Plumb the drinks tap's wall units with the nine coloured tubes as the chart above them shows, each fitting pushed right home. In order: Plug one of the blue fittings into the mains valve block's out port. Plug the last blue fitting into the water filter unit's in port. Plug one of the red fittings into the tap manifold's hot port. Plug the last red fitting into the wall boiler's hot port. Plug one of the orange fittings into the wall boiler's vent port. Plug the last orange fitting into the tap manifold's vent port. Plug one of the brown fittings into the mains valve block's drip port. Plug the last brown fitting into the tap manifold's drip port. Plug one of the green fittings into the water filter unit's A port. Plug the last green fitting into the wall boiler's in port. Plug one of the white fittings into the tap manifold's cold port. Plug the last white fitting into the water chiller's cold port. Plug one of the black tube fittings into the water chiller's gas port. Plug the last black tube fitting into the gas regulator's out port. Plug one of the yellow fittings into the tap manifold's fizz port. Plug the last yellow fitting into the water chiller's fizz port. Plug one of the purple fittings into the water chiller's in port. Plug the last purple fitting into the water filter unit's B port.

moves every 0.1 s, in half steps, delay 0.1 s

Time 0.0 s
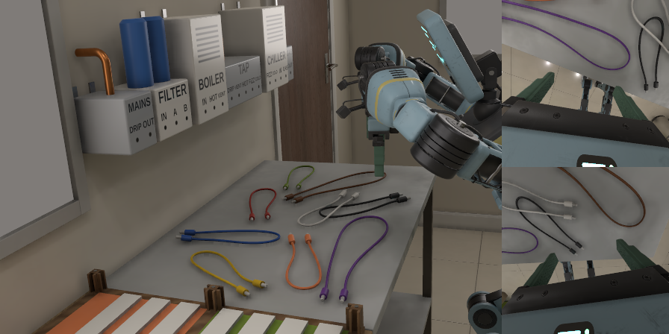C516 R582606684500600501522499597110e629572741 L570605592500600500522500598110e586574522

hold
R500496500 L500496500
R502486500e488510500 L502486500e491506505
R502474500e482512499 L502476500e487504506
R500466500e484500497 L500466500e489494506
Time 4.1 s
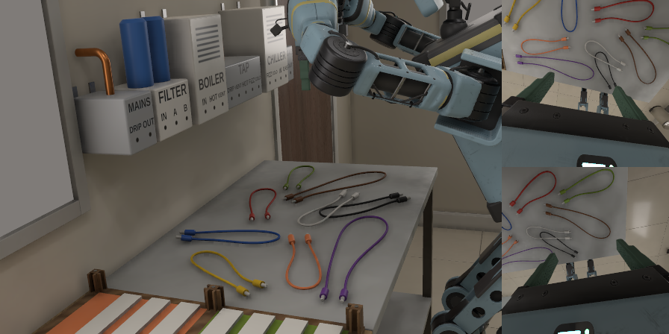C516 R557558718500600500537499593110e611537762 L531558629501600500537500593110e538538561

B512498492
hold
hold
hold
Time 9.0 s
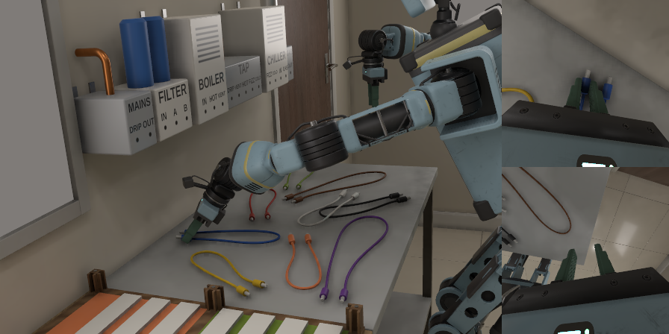C516 R597599751500600500494500600035e666555785 L446651613438578503504500600015e533580563

hold
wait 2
L504482499
L509460495e502474480
L519428485500504498500e505456458
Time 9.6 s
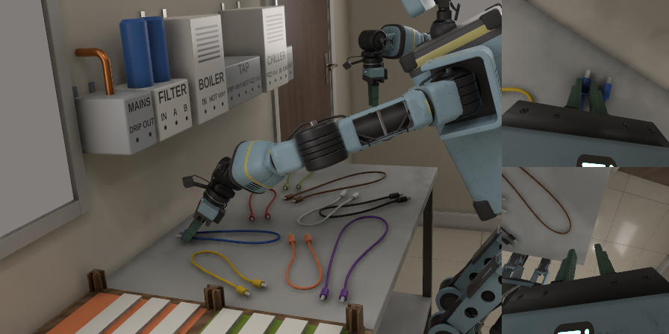C516 R597599751500600500494500600035e666555784 L447648613438578503504500600014e533578561

L529404475499508496500e515448438
L540394460499512494500e523446427
R500498500 L546394449499514492500
L543398439499514492500
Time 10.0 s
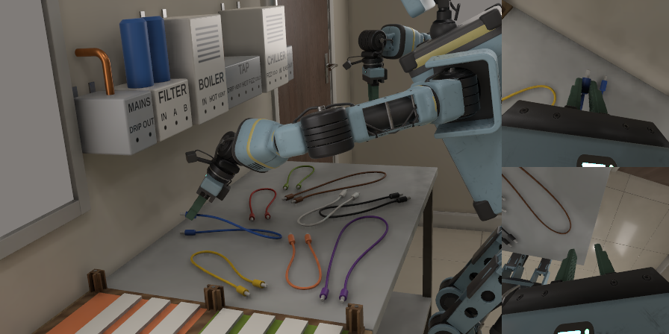C516 R597599751500600500494500600035e666555784 L453630608440580506510500600014e536569549

L538402432499514492500
L534402425499514492500
L528404420497514491500
L523408417497512491500
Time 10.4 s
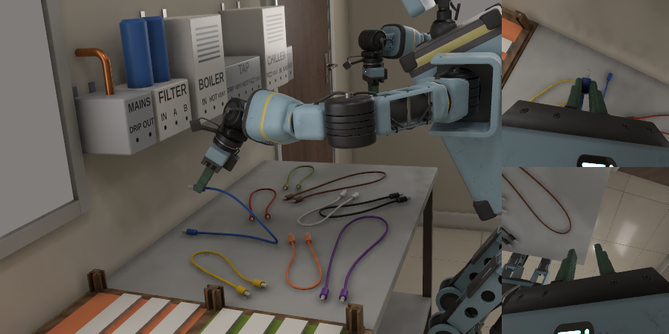C516 R597599751500600500494500600035e666555784 L462606591446583512521500598014e548560530

L517408414497512491500
L514408411497514493500e534478467
L512408411497514493500e527478476
L507408412497512493500e516480491
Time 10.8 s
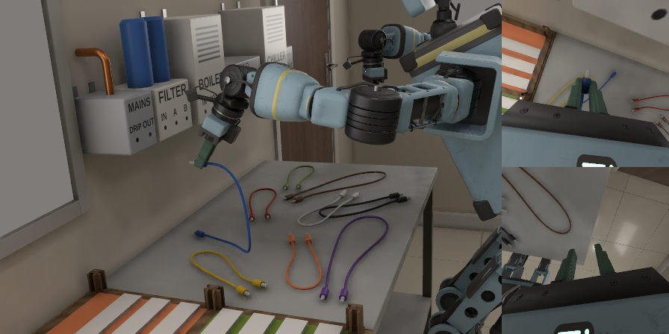C516 R597598751500600500494500600035e666555784 L466586572451586516531500595014e556555523

L498416418497512493500e502478502
L470444452499508496500
L443474490
L443494510498500500500
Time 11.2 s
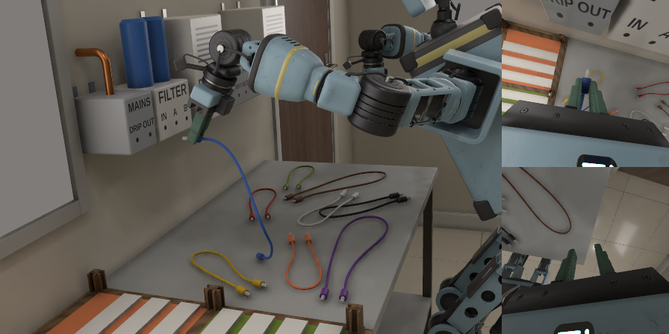C516 R597598751500600500494500600035e666555784 L464571558456588519538500592014e555552524

L461502513
L483504507
L496502501500500500500
hold
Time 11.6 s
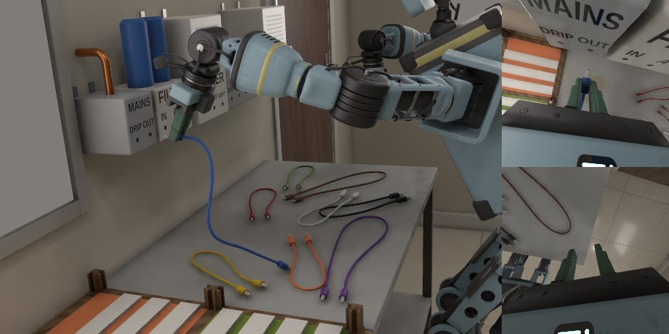C516 R597599751500600500494500600035e666555784 L455571560456588518538500592014e548550531

hold
hold
hold
hold
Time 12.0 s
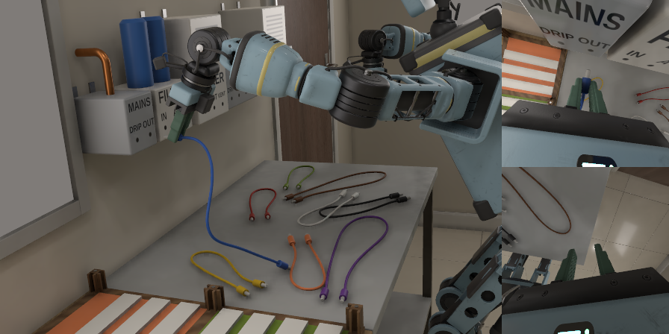C516 R597599751500600500494500600035e666555784 L455571560456588518539500592014e548550531

hold
hold
hold
hold
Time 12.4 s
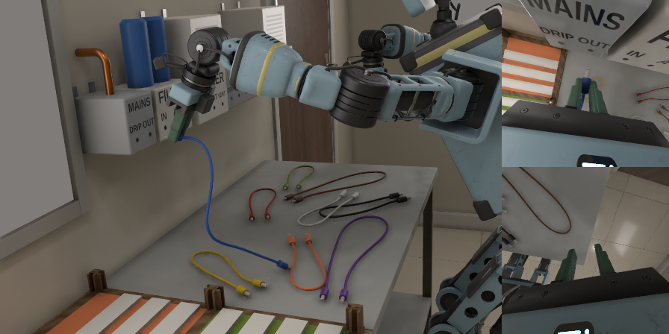C516 R597599751500600500494500600035e666555785 L455571560456588518539500592014e548550531

L481494505
L464490508
L466494510
L476498508
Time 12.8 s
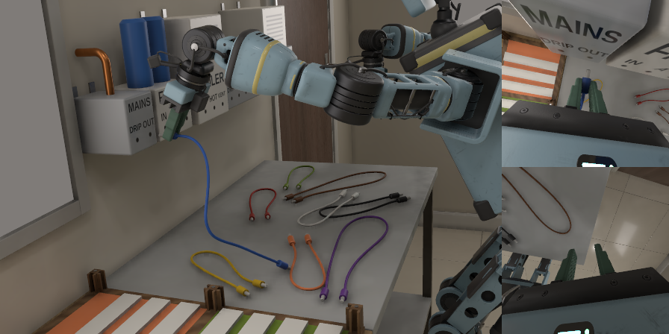C516 R597599751500600500494500600035e666555784 L450569561457588518539500592014e544548538

L483498505
L485498505
hold
hold
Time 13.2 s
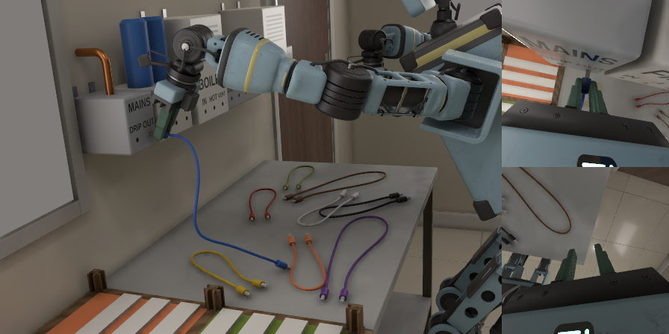C516 R597598751500600500494500600035e666555784 L447569562456588518538500592014e542547541

hold
hold
L491500505
L484500507
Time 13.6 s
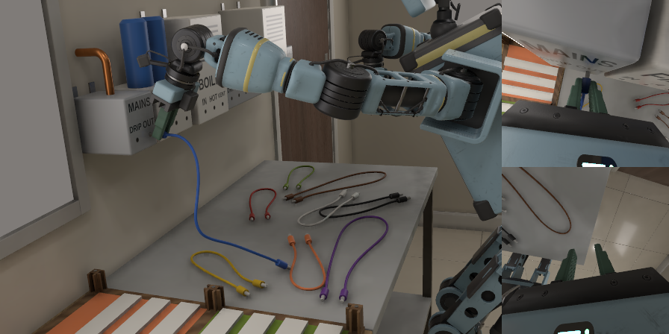C516 R597598751500600500494500600035e666555784 L446569562456588518538500592014e541547542

L482502509
L480502511
L480502511
L478502510
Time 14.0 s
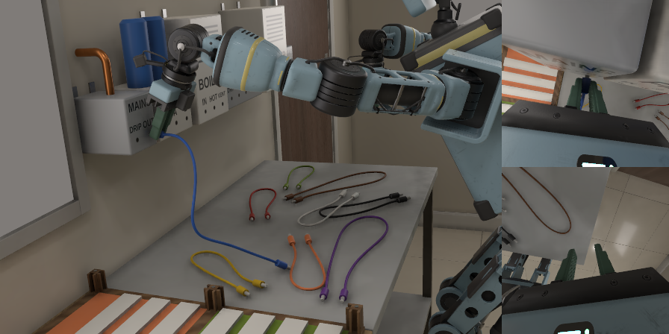C516 R597598751500600500494500600035e666555784 L445569563457589518538500592014e539546545

L478502510
hold
hold
hold
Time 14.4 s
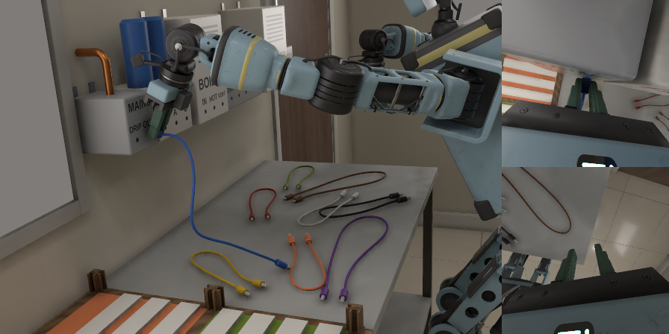C516 R597598751500600500494500600035e666555784 L444569563458589518538500592014e538546547

L493500503
L502500498
L504500499
hold
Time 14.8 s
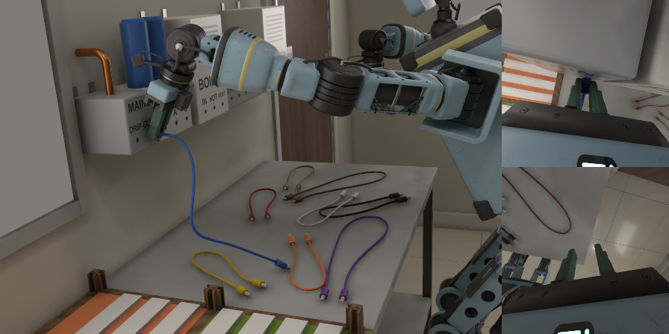C516 R597599751500600500494500600035e666555785 L444569563456588518538500592014e540547544

hold
hold
L500500500500500500521
L500500500
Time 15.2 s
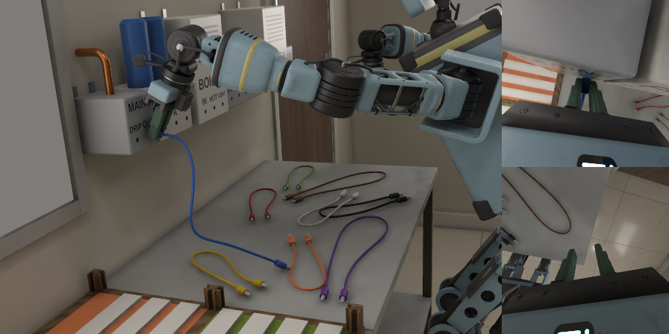C516 R597599751500600500494500600035e666555784 L444569563456588518538500592014e540547544

L500500500
hold
hold
hold
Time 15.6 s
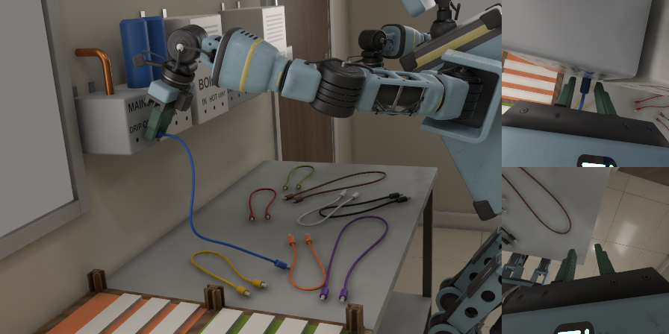C516 R597599751500600500494500600035e666555784 L444569563456588518538500592035e540547545

hold
L513488494
L530476489500502498500e519490473
L556468483499514496500e530490459
L578470483497530493500e535498449
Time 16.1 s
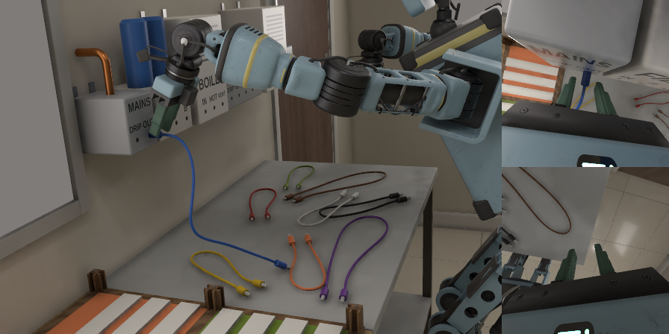C516 R597598751500600500494500600035e666555784 L448565562457588519540500592035e542546542

L587504493494546489500e533512451
L584538507490558486500e530522459
L579562514488562486500e527526464
L574566515488564488500
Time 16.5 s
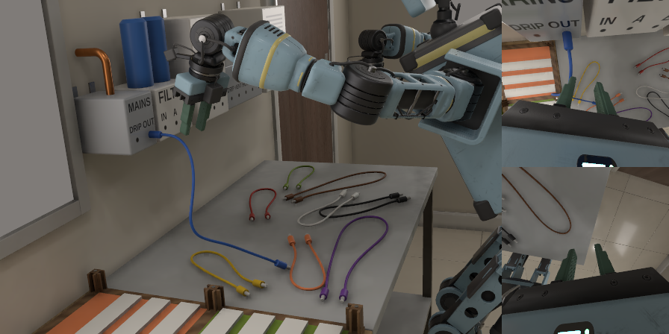C516 R597599751500600500494500600035e666556785 L469571562475593526574501567035e551550529

L573566515486564489500
L571570511486564489500
L566574508485564491500
L560576505483564495500
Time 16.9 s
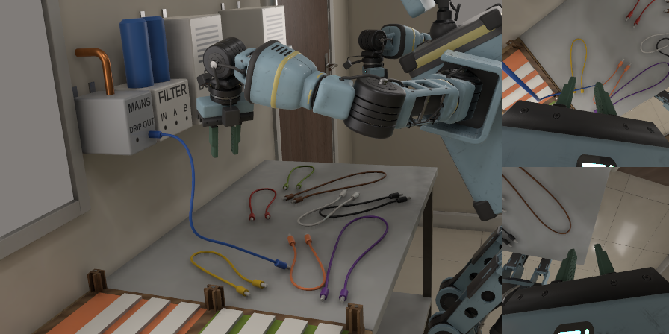C516 R597598751500600500494500600035e666555785 L483584564492597524595500530035e554554525

L556578504482562497500
L551580501484562499500
L545584498484562501500
L543584495483562503500
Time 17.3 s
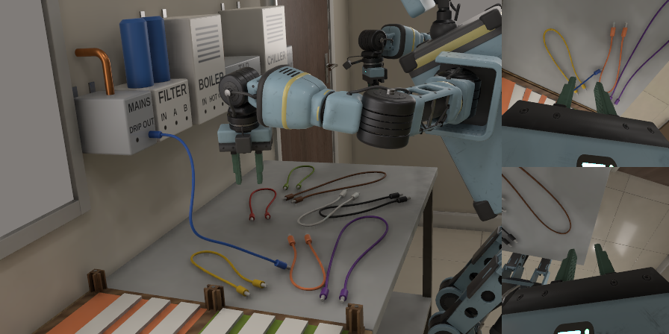C516 R597599751500600500494500600035e666555785 L494601564502599513598500482035e558559520

L541584495485562505500
L540584495484562507500
L536582494486562510500
L534582492488560510500
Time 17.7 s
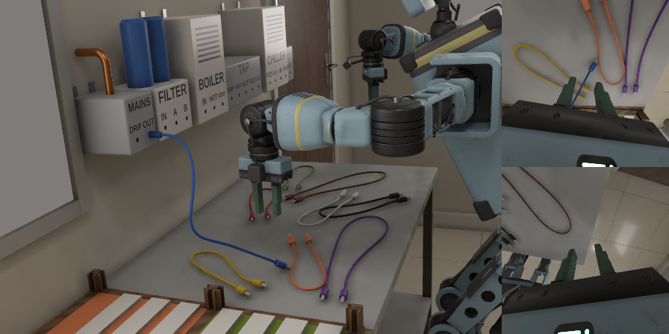C516 R597599751500600500494500600035e666555785 L504622563499600498575500434035e564563516

L530578493490554510500
L523572494492544509500
L511554496497528508500
L503536496499514504500
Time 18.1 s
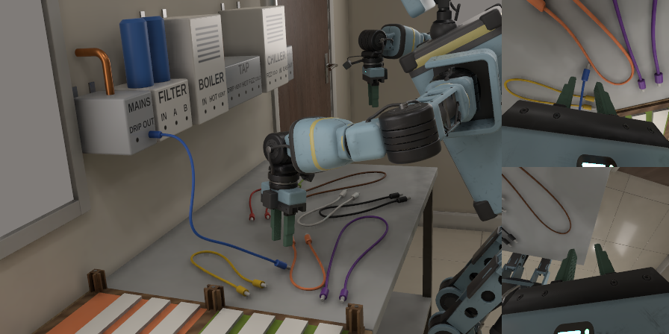C516 R597598751500600500494500600035e666555785 L509637562491599494551499414035e568565514

L500518498
hold
L500500500500500500500
hold
L500502500
L496520499
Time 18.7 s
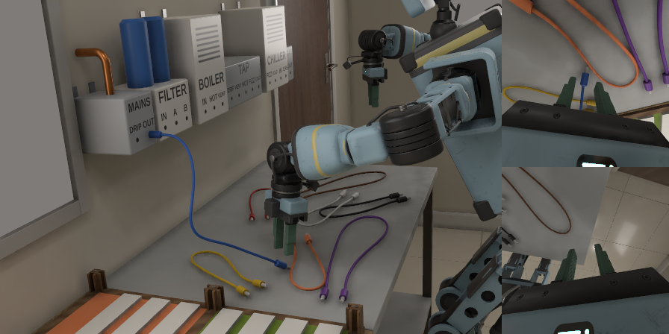C516 R597599751500600500494500600035e666555785 L509640561490599495548500412035e568565513

L494536497
L493538495
L491530494e487498506
L492520497
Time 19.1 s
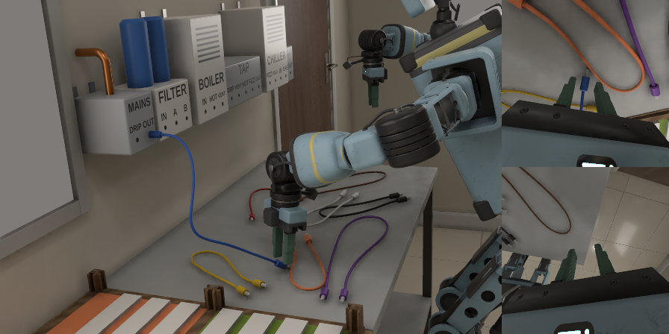C516 R597599751500600500494500600035e666555785 L508646561490599495548500412035e567566514

L494508497
L500506498
hold
hold
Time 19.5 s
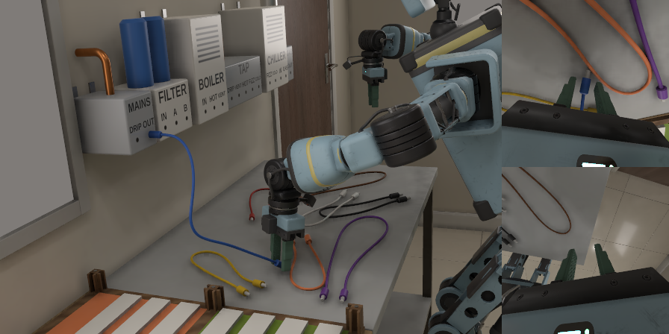C516 R597599751500600500494500600035e666555785 L507649560490599495548500412035e565566515

L500500500500500500465
hold
hold
hold
hold
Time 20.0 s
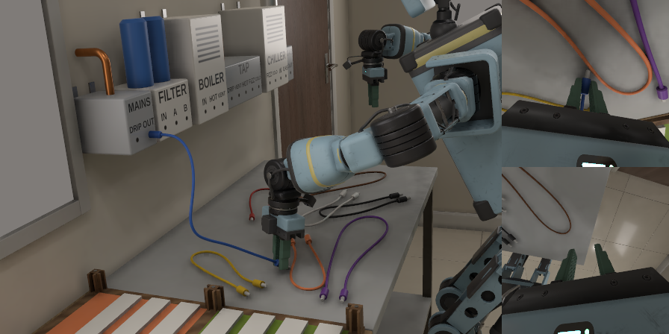C516 R597599751500600500494500600035e666555785 L507649560490599495548500412015e565566515

hold
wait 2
L500482500
L500460502500496500500
L497436506503478494500
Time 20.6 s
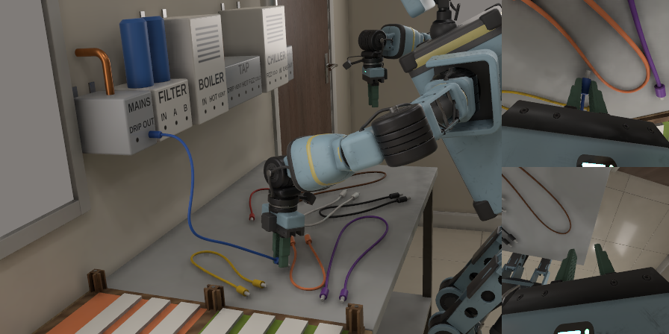C516 R597599751500600500494500600035e666555785 L507646560490599495548500412015e566566515

L494420509506458489500
L489416514510444488500
L484420520512438488500
L480424521514436488500
